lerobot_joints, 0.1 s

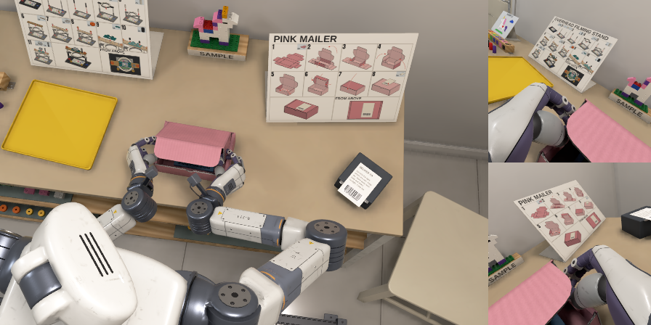R joints 46 33 -99 115 -24 -98 168, 503 -95 109, 75 37 -54, 51 -85 12, 1, tips 16 39 124, 25 58 127, 6 53 125, -10 43 56, -22 42 51. L joints -5 14 -40 115 -54 -68 130, 496 107 111, 79 -31 -53, -44 -89 -13, 1, tips 17 -40 124, 24 -58 127, 7 -53 125, -10 -43 56, -22 -41 51. Torso joints 753. Base. Camera 48 -254 1330, 34 8 -94, 23 -97 0
{"right_j1.pos": 46.3, "right_j2.pos": 33.3, "right_j3.pos": -98.6, "right_j4.pos": 114.8, "right_j5.pos": -24.2, "right_j6.pos": -97.6, "right_j7.pos": 168.4, "right_grip.pos": 1, "right_thumb_x.pos": 16.4, "right_thumb_y.pos": 39.2, "right_thumb_z.pos": 124.0, "right_index_x.pos": 24.9, "right_index_y.pos": 57.6, "right_index_z.pos": 126.8, "right_middle_x.pos": 6.0, "right_middle_y.pos": 52.5, "right_middle_z.pos": 124.7, "right_ring_x.pos": -9.9, "right_ring_y.pos": 42.8, "right_ring_z.pos": 56.1, "right_little_x.pos": -21.9, "right_little_y.pos": 42.1, "right_little_z.pos": 50.7, "left_j1.pos": -4.5, "left_j2.pos": 14.1, "left_j3.pos": -40.2, "left_j4.pos": 115.0, "left_j5.pos": -54.1, "left_j6.pos": -68.3, "left_j7.pos": 130.3, "left_grip.pos": 1, "left_thumb_x.pos": 17.4, "left_thumb_y.pos": -39.6, "left_thumb_z.pos": 123.6, "left_index_x.pos": 24.4, "left_index_y.pos": -57.7, "left_index_z.pos": 127.0, "left_middle_x.pos": 6.6, "left_middle_y.pos": -53.2, "left_middle_z.pos": 125.1, "left_ring_x.pos": -10.3, "left_ring_y.pos": -43.0, "left_ring_z.pos": 55.8, "left_little_x.pos": -21.8, "left_little_y.pos": -41.4, "left_little_z.pos": 50.9, "t1.pos": 752.7, "forward.pos": 0.0, "left.pos": 0.0, "turn_left.pos": 0.0}

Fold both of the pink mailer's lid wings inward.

{"right_j1.pos": 45.8, "right_j2.pos": 33.3, "right_j3.pos": -98.5, "right_j4.pos": 114.2, "right_j5.pos": -25.1, "right_j6.pos": -96.4, "right_j7.pos": 168.4, "right_grip.pos": 0, "right_thumb_x.pos": 15.0, "right_thumb_y.pos": 51.4, "right_thumb_z.pos": 119.8, "right_index_x.pos": 21.7, "right_index_y.pos": 45.5, "right_index_z.pos": 122.5, "right_middle_x.pos": 5.6, "right_middle_y.pos": 46.5, "right_middle_z.pos": 122.0, "right_ring_x.pos": -10.0, "right_ring_y.pos": 42.6, "right_ring_z.pos": 56.1, "right_little_x.pos": -21.4, "right_little_y.pos": 41.7, "right_little_z.pos": 50.9, "left_j1.pos": -4.5, "left_j2.pos": 14.4, "left_j3.pos": -40.3, "left_j4.pos": 114.6, "left_j5.pos": -53.2, "left_j6.pos": -67.6, "left_j7.pos": 130.1, "left_grip.pos": 0, "left_thumb_x.pos": 16.9, "left_thumb_y.pos": -50.9, "left_thumb_z.pos": 119.8, "left_index_x.pos": 21.4, "left_index_y.pos": -43.7, "left_index_z.pos": 121.6, "left_middle_x.pos": 5.9, "left_middle_y.pos": -48.7, "left_middle_z.pos": 122.6, "left_ring_x.pos": -10.6, "left_ring_y.pos": -42.4, "left_ring_z.pos": 56.3, "left_little_x.pos": -21.2, "left_little_y.pos": -41.0, "left_little_z.pos": 51.3, "t1.pos": 751.7, "forward.pos": 0.0, "left.pos": 0.0, "turn_left.pos": 0.0}
